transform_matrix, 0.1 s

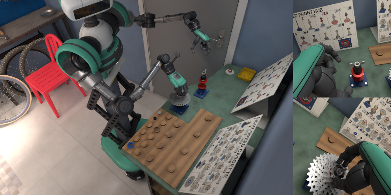R 447 0 151, 2 0 -100, 88 -48 2, 31, tips 15 22 125, 24 69 125, 6 69 125, -10 40 66, -22 40 59. L 525 213 271, -8 -42 -90, -98 19 -1, 40, tips 15 -9 117, 15 -85 118, 6 -43 75, -9 -40 66, -21 -39 60. Base. Camera 567 -792 995, -26 62 -74, 95 28 -10
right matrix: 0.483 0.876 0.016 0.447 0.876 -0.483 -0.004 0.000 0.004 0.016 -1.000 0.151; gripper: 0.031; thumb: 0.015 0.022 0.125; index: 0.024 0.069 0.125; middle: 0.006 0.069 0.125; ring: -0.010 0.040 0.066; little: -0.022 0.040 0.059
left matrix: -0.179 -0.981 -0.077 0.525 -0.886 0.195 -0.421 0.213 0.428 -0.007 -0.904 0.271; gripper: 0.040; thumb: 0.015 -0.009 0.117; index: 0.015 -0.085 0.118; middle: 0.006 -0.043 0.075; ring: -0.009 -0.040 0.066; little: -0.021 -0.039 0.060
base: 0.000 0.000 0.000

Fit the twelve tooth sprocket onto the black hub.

right matrix: 0.481 0.877 0.012 0.448 0.877 -0.481 0.005 -0.002 0.010 0.008 -1.000 0.154; gripper: 0.026; thumb: 0.015 0.026 0.125; index: 0.024 0.066 0.125; middle: 0.006 0.067 0.125
left matrix: -0.179 -0.981 -0.077 0.525 -0.886 0.195 -0.421 0.214 0.428 -0.007 -0.904 0.271; thumb: 0.016 -0.009 0.117; index: 0.015 -0.084 0.118; ring: -0.009 -0.040 0.065
